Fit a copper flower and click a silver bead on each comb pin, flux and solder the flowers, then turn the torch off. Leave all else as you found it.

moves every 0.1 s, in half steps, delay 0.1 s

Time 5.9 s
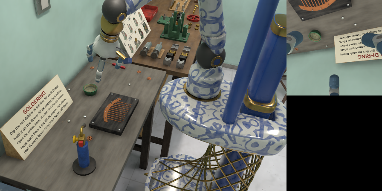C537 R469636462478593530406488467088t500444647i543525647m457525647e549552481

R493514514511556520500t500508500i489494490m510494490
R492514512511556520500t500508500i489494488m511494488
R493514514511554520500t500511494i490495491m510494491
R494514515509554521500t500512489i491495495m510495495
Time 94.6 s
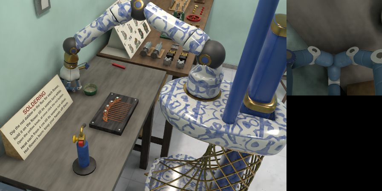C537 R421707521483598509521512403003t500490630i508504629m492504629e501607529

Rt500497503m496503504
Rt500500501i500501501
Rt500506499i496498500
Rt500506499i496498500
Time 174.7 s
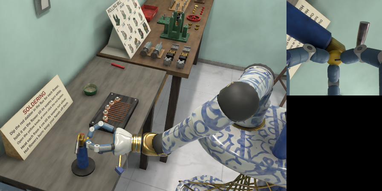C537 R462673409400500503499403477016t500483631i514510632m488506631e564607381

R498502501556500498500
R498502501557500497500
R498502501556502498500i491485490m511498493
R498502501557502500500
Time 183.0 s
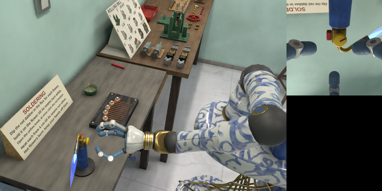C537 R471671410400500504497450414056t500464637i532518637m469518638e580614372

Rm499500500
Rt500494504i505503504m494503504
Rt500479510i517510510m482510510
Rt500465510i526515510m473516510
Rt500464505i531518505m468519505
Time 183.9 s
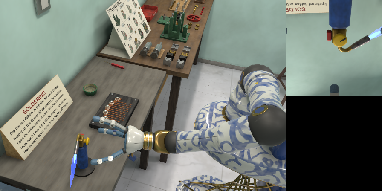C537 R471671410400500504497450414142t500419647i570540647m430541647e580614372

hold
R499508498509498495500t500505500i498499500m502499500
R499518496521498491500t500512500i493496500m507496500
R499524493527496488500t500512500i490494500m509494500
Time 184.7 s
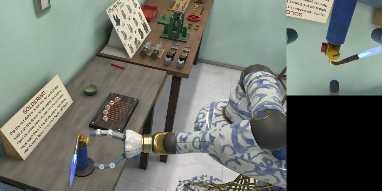C537 R471679408401512501496477403113t500435647i555532646m444532647e582617371

R499528493530498486500t500505500i489494500m510494500
R499524493528498487500t500507500i490494500m510494500e516514492
R499520493524498488500t500508500i496498500m509495500
R500512497514498491500t500508500i496497500m504498500
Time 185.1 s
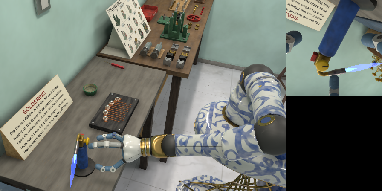C537 R471685406402521503497498400090t500443647i544525647m456525647e584620370

Rt500508500i496498500m504498500
R498500501500500500500t500508500
Rt500504500i490495499m511494499
Rt500501500i499499500m501499500
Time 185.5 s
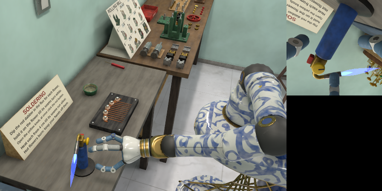C537 R470685406403522503497500400076t500452647i539523646m462522647e584620370

R498500501t500502500
R486504499
R471510496
R461512493502502499500
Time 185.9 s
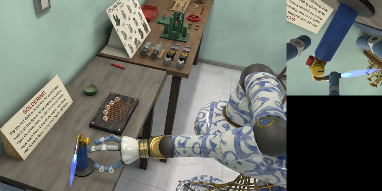C537 R468686406403522503497500400075t500454647i539522647m461522647e583620370

R459510497
R465508498
R472506500
R484504500
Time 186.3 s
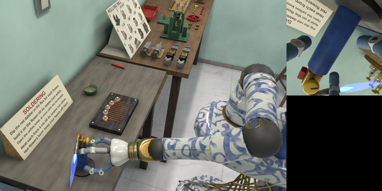C537 R460688405403523504496500400076t500454647i540523647m461523647e577624371

hold
hold
hold
Rt500506500i495497500m505497500
R499498498498500501500t500511500i490495500m510494500
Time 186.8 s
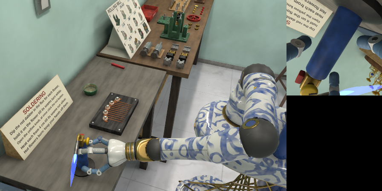C537 R459688405403523504496500400074t500455647i539522647m461522647e576624372

Rt500512500i489494500m511494500
R500500500t500512500i489494500m511494500
Rt500501499i499499499m502499499
R500500500t500504498i496498498m504497498
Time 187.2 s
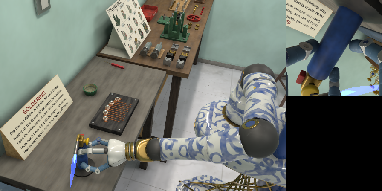C537 R459688405403522504496500400049t500467647i528516647m472516647e576624372

Rt500509496i490494495m510493495
Rt500513496i486492494m515491494
Ri490493496m512492495
Rt500516496i492491497m510490496
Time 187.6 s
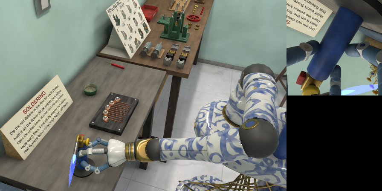C537 R459688405403522504496500400039t500468646i519515643m481515644e576625372

Rt500517495i494490498m506489497
hold
R500496500t500515495i495489497m505488497
R501484502
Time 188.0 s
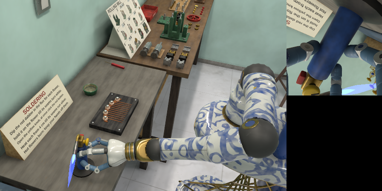C537 R459688405403523504496500400038t500468646i519515644m481515644e576624372

R502470509504498499500i496488496m504487496
R506466536519496498500
R512470568532494495500m502487497
R516472585541490493500
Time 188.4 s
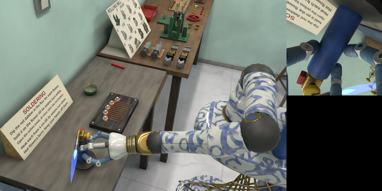C537 R460683413403524504499512401037t500467646i519513644m482515644e575619373

R517476593546490493500
R518476597546490493500i497488497m501487497
R518476597546490493500
R516476598546492493500t500517494i498488496m500486497
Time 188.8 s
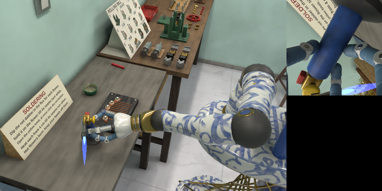C537 R463678430404528505507540409037t500467646i519513644m482514644e571619374

R516478595549492493500
R516478595548490492500
R516478595546490493500i499487497m499487497e457552520
R516478595546492493500
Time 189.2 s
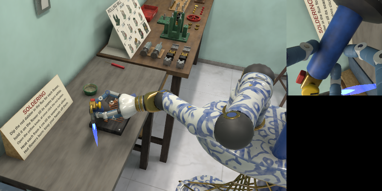C537 R467674453406532509518571432037t500467646i519513644m481514645e560628379

R518476594547492495500
R518476594546492493500
R517484593546492493500
R515508581540492495500
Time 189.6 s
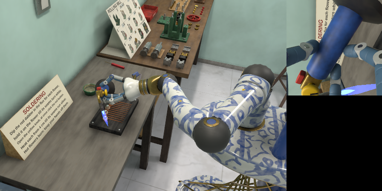C537 R470670471407534513525587457037t500467646i519514644m481514644e552636384

R512532568533492496500
R507542541519496498500
R504538515507500499500
R501522502
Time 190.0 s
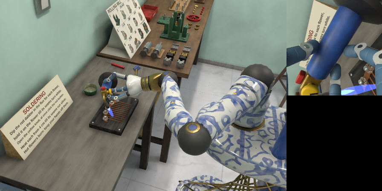C537 R472678483407533516529593476037t500467646i518514644m481514644e545651393

hold
hold
hold
hold
R492506496503500500500
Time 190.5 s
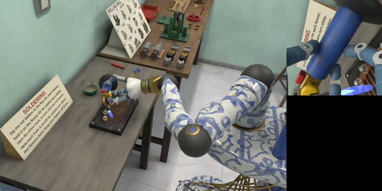C537 R472679483407533516529593476037t500467646i518514644m481514644e545652393

R481516492
R477520491504500502500
R481518492i501487497m500488498
R488508495
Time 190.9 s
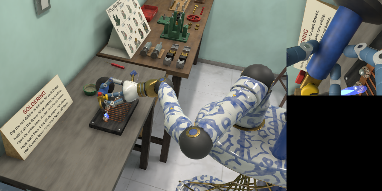C537 R468683481407533517529593478037t500467646i518514644m481514644e546654392

hold
hold
R503498500
hold
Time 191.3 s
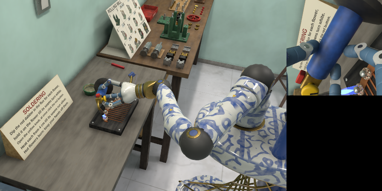C537 R467683481407533517529593478038t500467646i518514644m480514645e547654392

hold
hold
hold
hold
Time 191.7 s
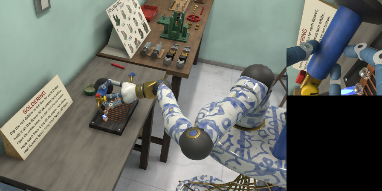C537 R468683481407533517529593478038t500467646i518514644m480514645e547654392

hold
hold
hold
hold
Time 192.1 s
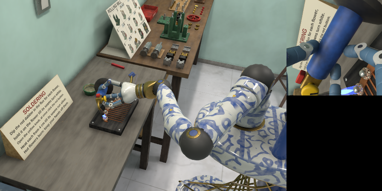C537 R468683481407533517529593478038t500467646i518514644m480514645e547654392

hold
hold
hold
hold
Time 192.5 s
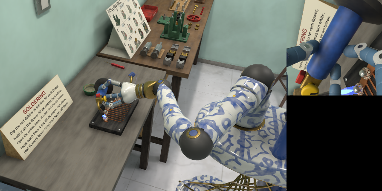C537 R468683481407533517529593478038t500467646i518514644m480514645e547654392

hold
hold
hold
hold
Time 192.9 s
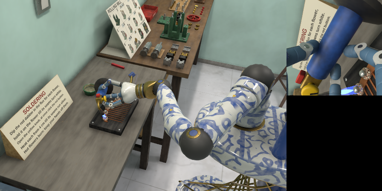C537 R468683481407533517529593478038t500467646i518514644m480514645e547654392

Rt500518493i502487498
hold
hold
hold
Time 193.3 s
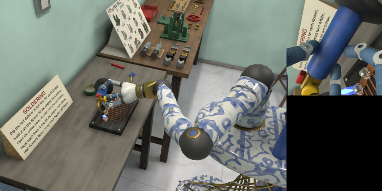C537 R468683481407533517529593478037t500467646i518514644m480514645e547654392

hold
hold
hold
hold
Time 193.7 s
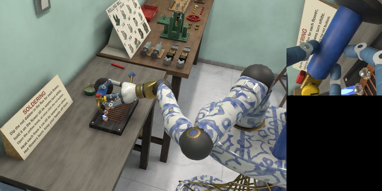C537 R468683481407533517529593478037t500467646i518514644m480514645e547654392

hold
hold
hold
hold
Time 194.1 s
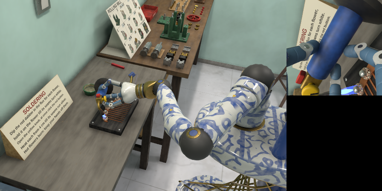C537 R468683481407533517529593478037t500467646i518514644m480514645e547654392

hold
hold
hold
hold
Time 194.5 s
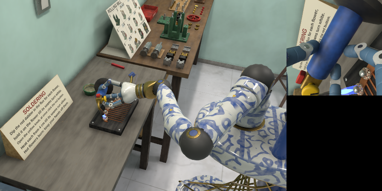C537 R468683481407533517529593478037t500467646i518514644m480514645e547654392

hold
hold
hold
hold
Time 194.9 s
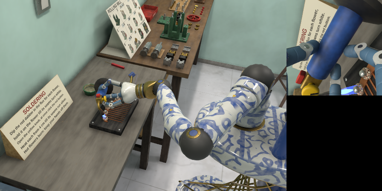C537 R468683481407533517529593478037t500467646i518514644m480514645e547654392

hold
hold
hold
hold
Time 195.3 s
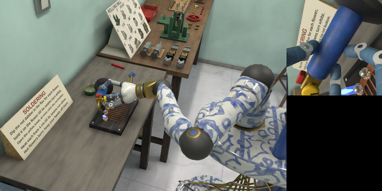C537 R468683481407533517529593478037t500467646i518514644m480514645e547654392

hold
hold
hold
hold
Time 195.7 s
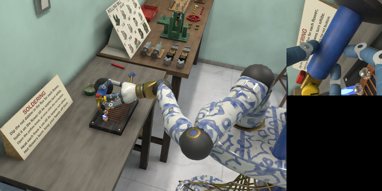C537 R468683481407533517529593478037t500467646i518514644m480514645e547654392

hold
hold
hold
hold
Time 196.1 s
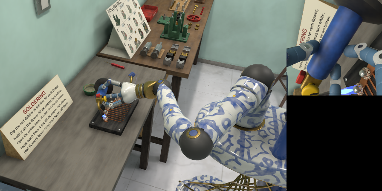C537 R468683481407533517529593478037t500467646i518514644m480514645e547654392

hold
hold
hold
hold
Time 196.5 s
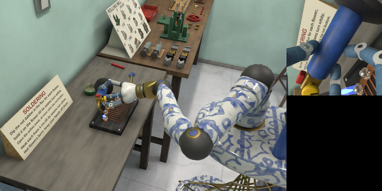C537 R468683481407533517529593478037t500467646i518514644m480514645e547654392

hold
hold
hold
hold
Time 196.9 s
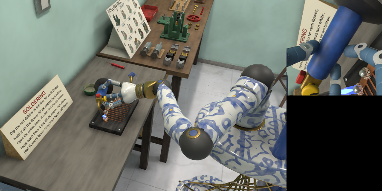C537 R468683481407533517529593478037t500467646i518514644m480514645e547654392

hold
hold
hold
Rm501487497
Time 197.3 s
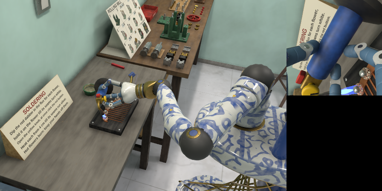C537 R468683481407533517529593478037t500467646i518514644m480514645e547654392

hold
hold
hold
hold
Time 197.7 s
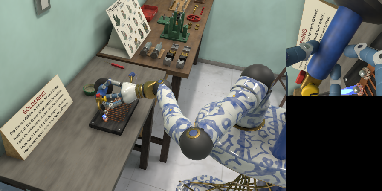C537 R468683481407533517529593478037t500467646i518514644m481514645e547654392

hold
hold
hold
hold
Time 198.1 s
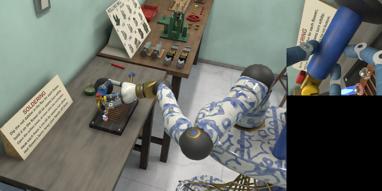C537 R468683481407533517529593478037t500467646i518514644m481514645e547654392

hold
hold
hold
hold
